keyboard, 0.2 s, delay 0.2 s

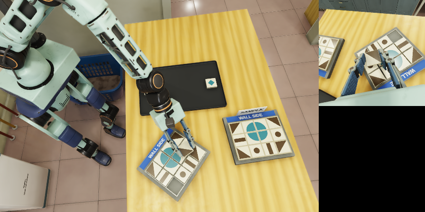R 24 786 213, 36 77 -53, -83 1 -56, 44. Base. Camera 880, -8 90 44, 100 9 0

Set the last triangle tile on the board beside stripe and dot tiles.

> a7 f3 s17 q3 x8
